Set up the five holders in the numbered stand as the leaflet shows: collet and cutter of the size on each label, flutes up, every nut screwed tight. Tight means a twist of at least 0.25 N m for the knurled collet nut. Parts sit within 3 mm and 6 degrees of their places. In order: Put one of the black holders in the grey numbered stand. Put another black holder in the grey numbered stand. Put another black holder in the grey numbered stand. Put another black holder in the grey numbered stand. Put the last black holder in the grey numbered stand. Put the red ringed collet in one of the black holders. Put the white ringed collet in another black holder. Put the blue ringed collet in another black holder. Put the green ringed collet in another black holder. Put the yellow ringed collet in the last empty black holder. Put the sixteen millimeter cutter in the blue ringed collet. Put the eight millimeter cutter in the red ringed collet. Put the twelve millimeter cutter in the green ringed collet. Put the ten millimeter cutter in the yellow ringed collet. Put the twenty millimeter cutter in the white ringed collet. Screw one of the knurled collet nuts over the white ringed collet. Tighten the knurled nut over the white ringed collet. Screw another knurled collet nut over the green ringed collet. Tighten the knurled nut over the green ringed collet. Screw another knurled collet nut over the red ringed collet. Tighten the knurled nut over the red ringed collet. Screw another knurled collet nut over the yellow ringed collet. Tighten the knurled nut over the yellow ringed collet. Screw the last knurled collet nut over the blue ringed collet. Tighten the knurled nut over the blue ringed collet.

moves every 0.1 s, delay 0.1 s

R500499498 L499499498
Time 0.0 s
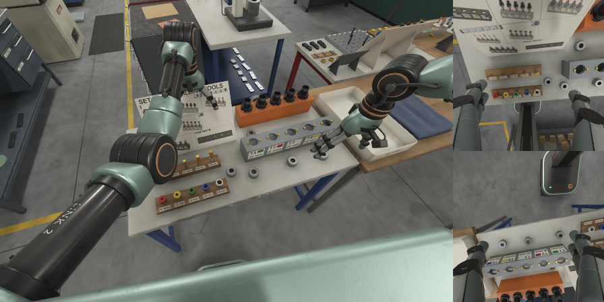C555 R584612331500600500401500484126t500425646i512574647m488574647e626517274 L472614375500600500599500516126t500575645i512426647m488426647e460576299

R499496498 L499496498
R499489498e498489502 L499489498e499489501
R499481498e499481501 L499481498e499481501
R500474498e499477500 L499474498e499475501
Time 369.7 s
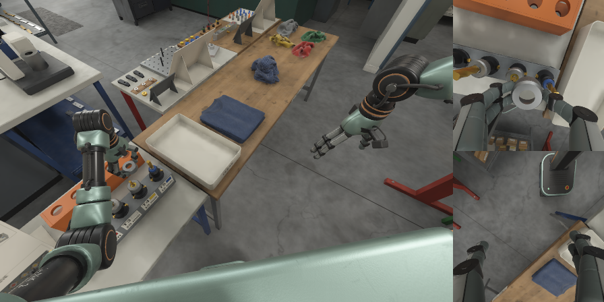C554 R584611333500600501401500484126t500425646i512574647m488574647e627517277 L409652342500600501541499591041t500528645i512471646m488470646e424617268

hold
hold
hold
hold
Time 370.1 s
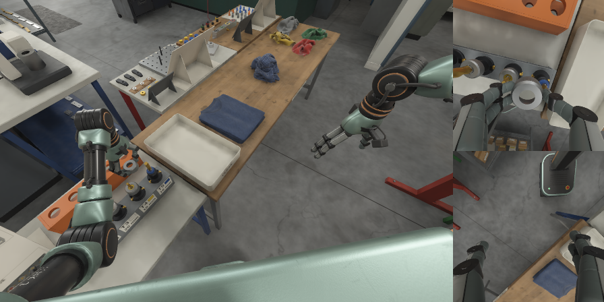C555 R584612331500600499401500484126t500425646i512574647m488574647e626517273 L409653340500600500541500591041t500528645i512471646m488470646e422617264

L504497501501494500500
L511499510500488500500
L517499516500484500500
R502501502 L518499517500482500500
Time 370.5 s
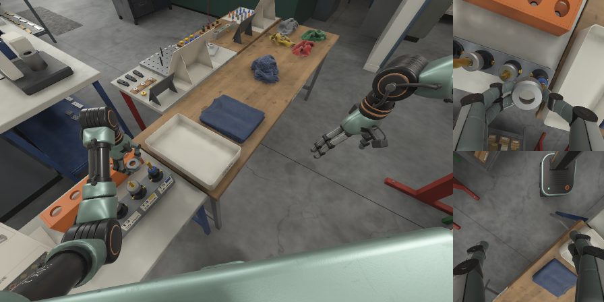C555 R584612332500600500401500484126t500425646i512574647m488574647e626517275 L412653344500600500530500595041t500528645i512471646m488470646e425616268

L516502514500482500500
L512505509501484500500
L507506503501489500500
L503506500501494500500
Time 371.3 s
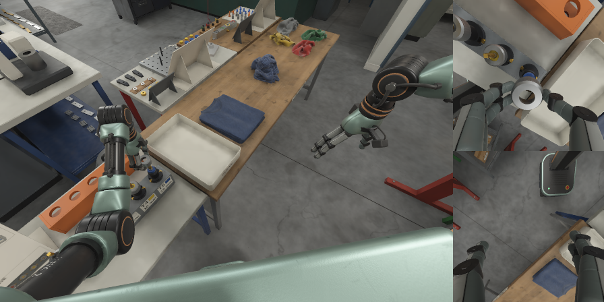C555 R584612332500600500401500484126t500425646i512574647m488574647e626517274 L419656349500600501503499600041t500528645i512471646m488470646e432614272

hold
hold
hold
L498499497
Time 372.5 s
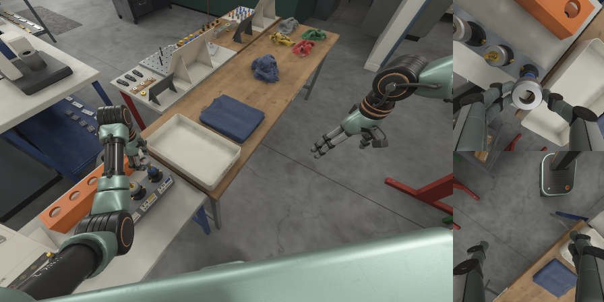C555 R584612332500600500401500484126t500425646i512574647m488574647e626517274 L418656349500600501504499600041t500528645i512471646m488470646e431615271

L500499500
hold
hold
hold
L500506500499499500500
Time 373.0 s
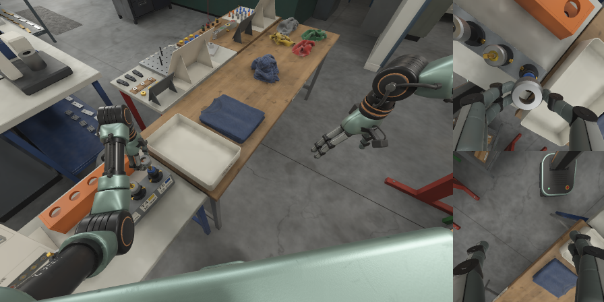C555 R584612332500600500401500484126t500425646i512574647m488574647e626517274 L419656349500600501504499600041t500528645i512471646m488470646e431614272

L501514502
L501521502500499500500
L500524501500499500500
L500525499
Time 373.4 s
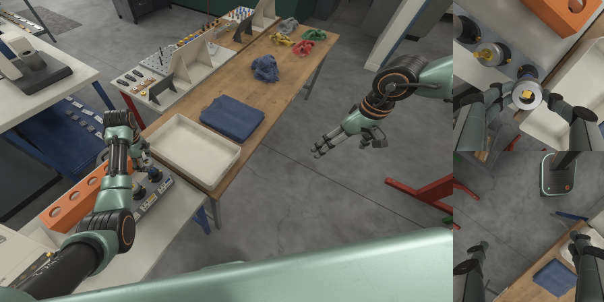C555 R584612332500600500401500484126t500425646i512574647m488574647e626517274 L419663350500600500502500600041t500528645i512471646m488470646e432614272

L499522499
L499518498
L499513498
L500509498
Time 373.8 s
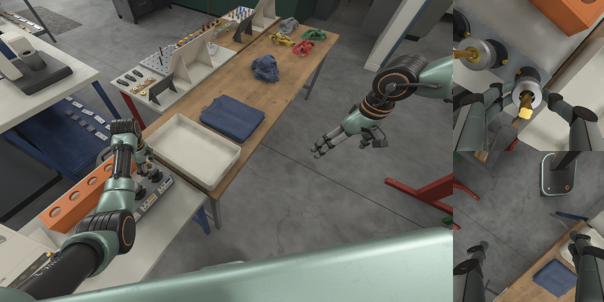C555 R584612332500600500401500484126t500425646i512574647m488574647e626517274 L419672350500600499502501600041t500528645i512471646m488470646e432614272

L500507498501502500500
L500503499501515500500
L500501499500531500500
L500501499500545500500
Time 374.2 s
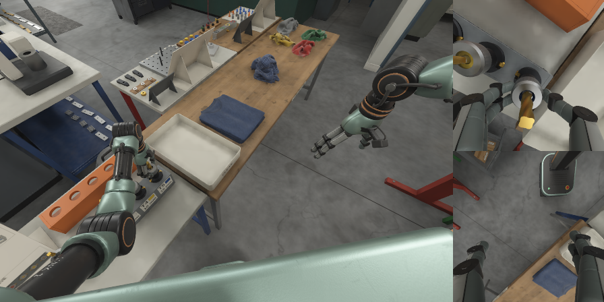C555 R584612332500600500401500484126t500425646i512574647m488574647e626517275 L419675351499600500523500597041t500528645i512471646m488470646e432615272

L500501499500553499500
L500501499500557499500
L500501498500558500500t500479493
L500501498500559500500
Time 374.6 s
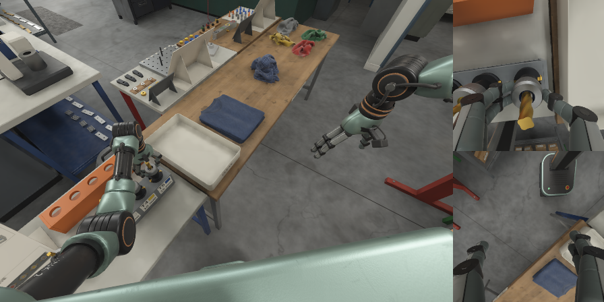C555 R584612332500600500401500484126t500425646i512574647m488574647e626517275 L419675350500600500579500561041t500528645i512471646m488470646e432615272

L500501498500558500500
L500501498500558500500
L499501498500558500500
L499501498500559500500
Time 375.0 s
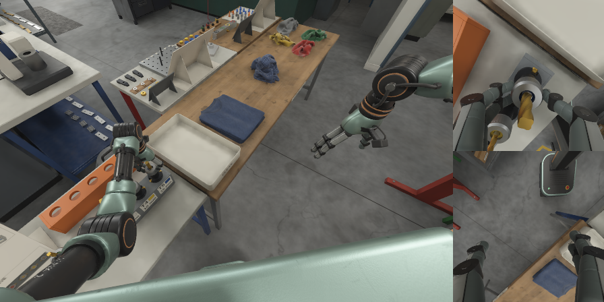C555 R584612332500600500401500484126t500425646i512574647m488574647e626517275 L419675350499600500599501484041t500528645i512471646m488470646e432615271

L499501499500558500500
L499501499500558500500
L499501499500557499500
L498501499500557499500
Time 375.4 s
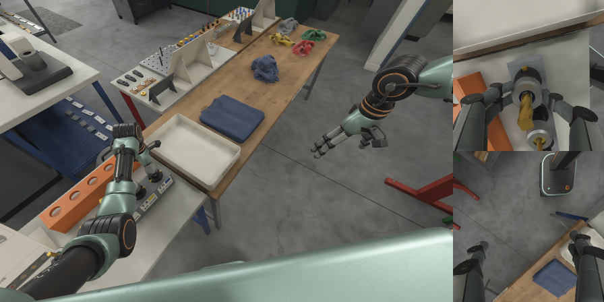C555 R584612332500600500401500484126t500425646i512574647m488574647e626517275 L419675350500600501546501411041t500529645i512471646m488471646e432616271

L498501499500557500500
L499501499500559501500
L499501500500558500500
L499501500500559500500t500477493i500518495m500518495
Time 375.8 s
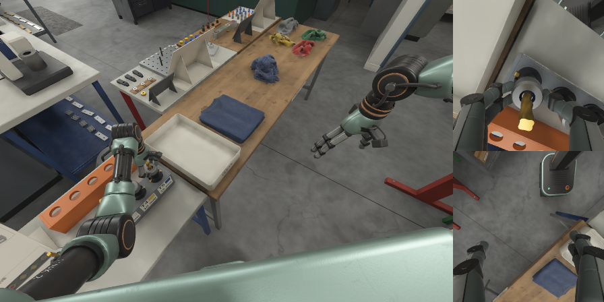C555 R584612332500600500401500484126t500425646i512574647m488574647e626517275 L419675350500600501476501403041t500529645i512471646m488471646e432616271

L499501500500557500500
L499501500500557500500
L499501500500559500500
L499501500500559500500
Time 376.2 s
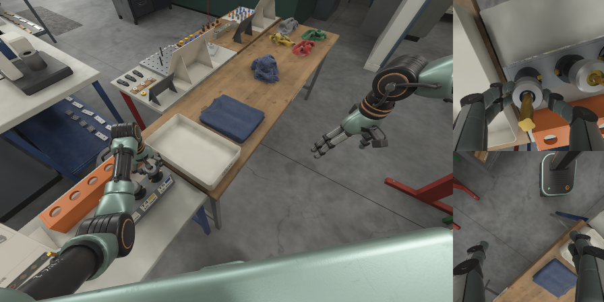C555 R584612332500600500401500484126t500425646i512574647m488574647e626517275 L419675350500600500408500461041t500529645i512471646m488471646e432615271

L499501500500558500500
L499501501500558500500
L500501501500557500500
L500501500500559500500
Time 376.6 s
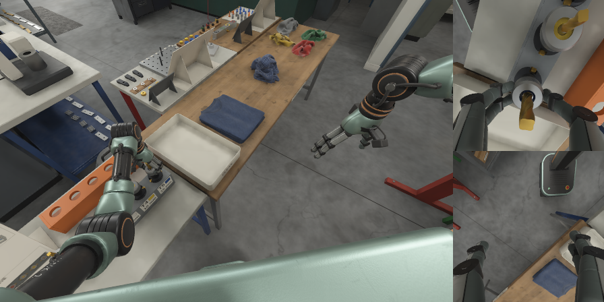C555 R584612332500600500401500484126t500425646i512574647m488574647e626517275 L418675350500600500405500532041t500529645i512471646m488471646e431615272

L500502500500557500500t500483495i500514497m500514497
L500502500500551500500t500494499i500505499m500505499
L500501500500542500500t500501500i500499500m500499500
L500501500500524500500t500502500i500498500m500498500
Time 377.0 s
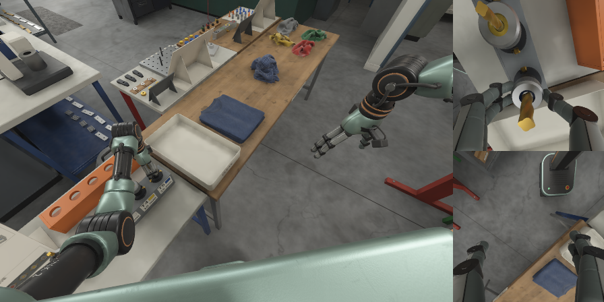C555 R584612332500600500401500484126t500425646i512574647m488574647e626517275 L419675351500600500458500591043t500529645i512469646m488469646e432615272

Lt500503500i500498500m500497500
L499501499500502500500t500503500i500498500
hold
L499499498500497500500i500499500
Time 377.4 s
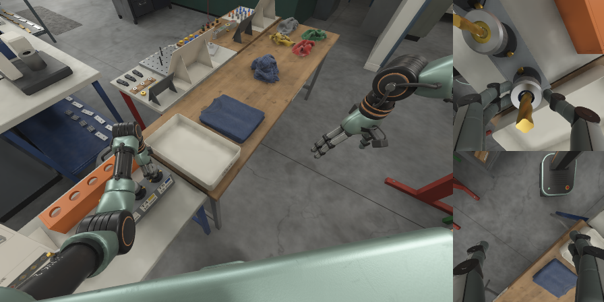C555 R584612332500600500401500484126t500425646i512574647m488574647e626517274 L419676350500600499466501594049t500533645i512466646m488467646e432614272

L499499498500484500500
L499499498500469500500t500501500i500501500
L499499498500456500500t500502500i500500501
L499499498500447500500
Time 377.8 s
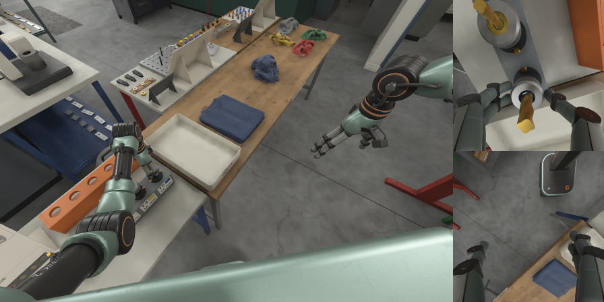C555 R584612332500600500401500484126t500425646i512574647m488574647e626517274 L419675350500600499433501574050t500534645i512467646m488467646e432615272

L499499498500443500500
L499499498500442500500
L499499498500443500500
L499499498500444500500
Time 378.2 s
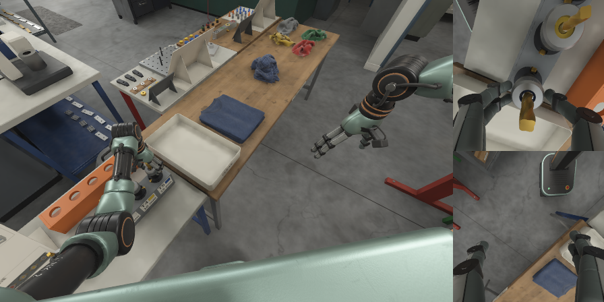C555 R584612332500600500401500484126t500425646i512574647m488574647e626517274 L419675350500600500401500511051t500535645i512466647m488467646e432615271

L499499498500443500500
L500500497500442500500
L500500498500443500500
L500499498501443500500
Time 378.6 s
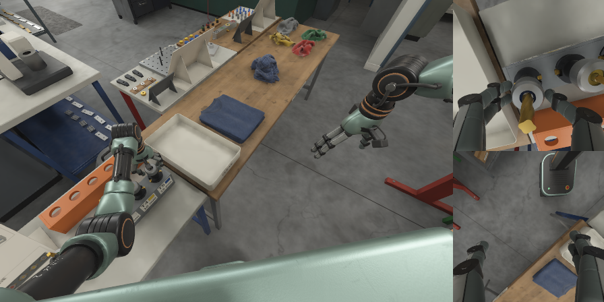C555 R584612332500600500401500484126t500425646i512574647m488574647e626517274 L419676349500600500424500434051t500535645i512466647m488467646e432615271

L500498499501444500500
L500499498500443500500
L500499499500443500500
L501499499500442500500
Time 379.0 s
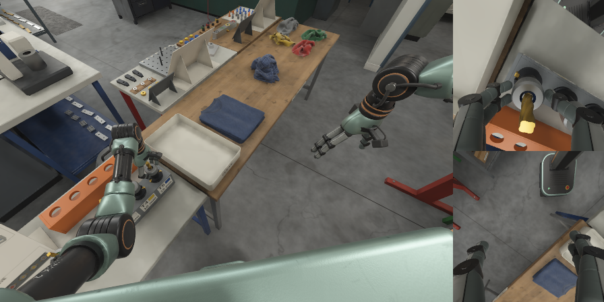C555 R584612332500600500401500484126t500425646i512574647m488574647e626517274 L419675349500600500496500400051t500535645i512466647m488467646e432615270

L501499499500442500500
L500499499500443500500
L500499499500443500500
L500499500501443500500
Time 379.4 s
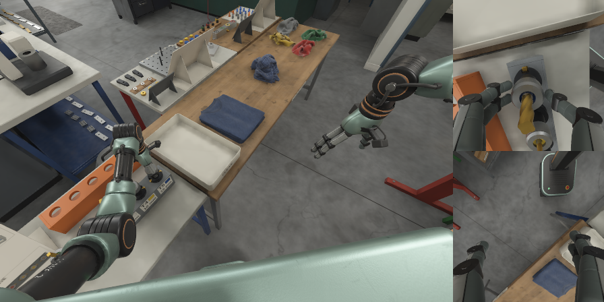C555 R584612332500600500401500484126t500425646i512574647m488574647e626517274 L419675350500600500578500437051t500535645i512466647m488467646e432615271

L500499500501443500500
L500500499500442500500
L499500499500443500500
L499499500500443500500
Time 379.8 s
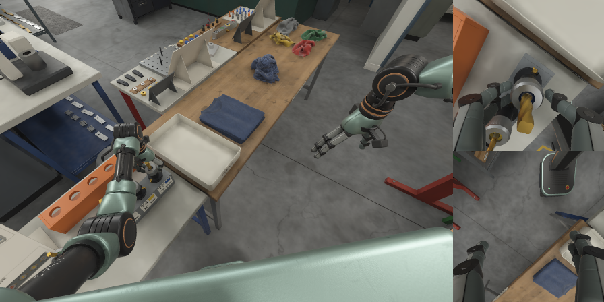C555 R584612332500600500401500484126t500425646i512574647m488574647e626517274 L420676350499600500600501505051t500535645i512466647m488467646e433615271

L499499500501443500500
L499499499501443500500
L499499499500442500500
L499499499500443500500t500496500i500505499m500504500
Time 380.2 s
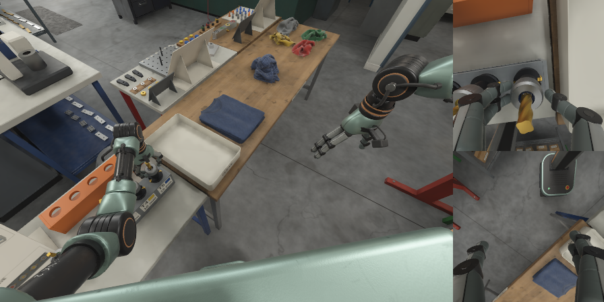C555 R584612332500600500401500484126t500425646i512574647m488574647e626517274 L419675350500600500556501583051t500535645i512466647m488466646e432615272

L498499499500450500500i500506499
L498500499500460500500t500496501m500504501
L499499499500476500500t500496500i500499500m500499500
L500499500500494500500t500495500
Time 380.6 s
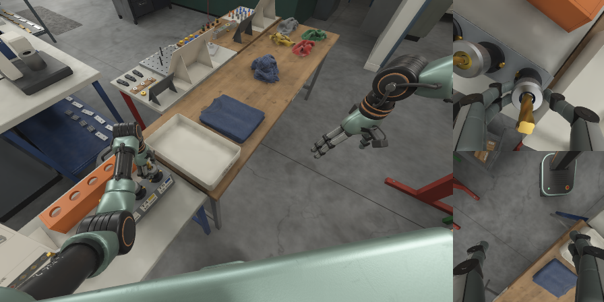C555 R584612332500600500401500484126t500425646i512574647m488574647e626517274 L419676350500600499504501600045t500531646i512469646m488468647e432615272

L501499499500514500500t500493498i500506499m500506499
L501499499500531500500t500481494i500518496m500517496
L501499498500545499500t500470487i500528491m500527492
L500499498500553499500t500468486i500529491m500528491
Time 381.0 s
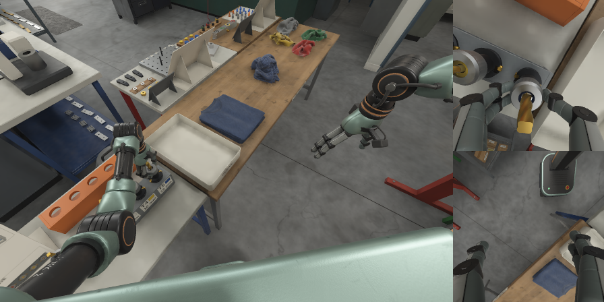C555 R584612332500600500401500484126t500425646i512574647m488574647e626517274 L419676350499600499531501595041t500528645i512470646m488469646e432614272

L500499498501556500500t500468486
L500498498501557500500t500469487i500527492m500526492
L500498498500558500500t500470488i500526492m500525493
L500499498500557500500t500471488i500525492m500524493
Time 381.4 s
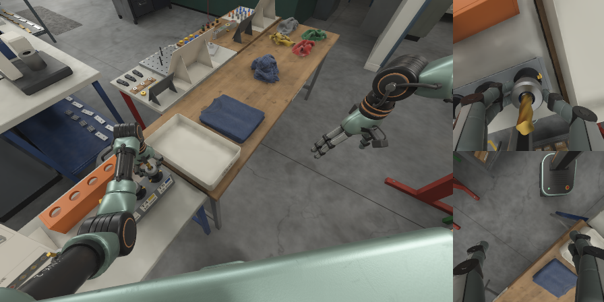C555 R584612332500600500401500484126t500425646i512574647m488574647e626517274 L419676350499600500590501543040t500528645i512471646m488470646e433615271

L500498498500557500500t500472489
L499498498500557499500i500524493m500523493
L499499498500557499500
L499499499500558500500
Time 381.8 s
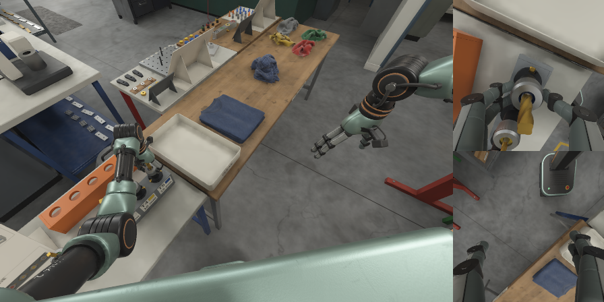C555 R584612332500600500401500484126t500425646i512574647m488574647e626517274 L420676350500600500593500464040t500528645i512471646m488470646e433615271

L499498499500558500500t500473490
L498498499500557500500
L498499499500557499500
L498499499500557499500i500523493m500522494
